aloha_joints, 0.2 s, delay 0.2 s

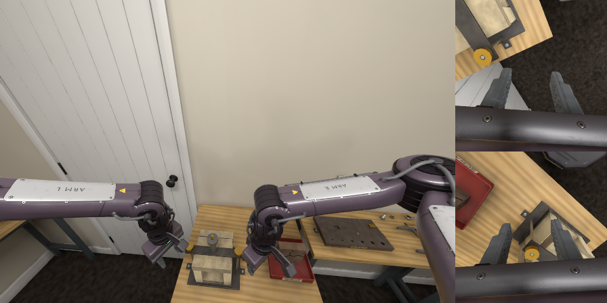R joints 101 38 -113 122 -71 -1 138, 374 -129 248, 0 1 -100, -56 83 0, 48. L joints 114 34 -130 114 -59 8 -146, 429 160 247, -1 0 -100, -76 65 1, 48. Torso joints 901. Base. Camera 147 -9 817, 86 -9 -51, -10 -99 0
[1.990, 0.597, -2.267, 1.983, -1.033, 0.145, -2.548, 0.44, 1.768, 0.670, -1.975, 2.137, -1.244, -0.025, 2.413, 0.44, 0.901, 0.000, 0.000, 0.000]

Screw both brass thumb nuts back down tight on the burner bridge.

[1.993, 0.601, -2.269, 1.985, -1.033, 0.145, -2.551, 0.44, 1.768, 0.668, -1.975, 2.135, -1.245, -0.024, 2.414, 0.44, 0.901, 0.000, 0.000, 0.000]
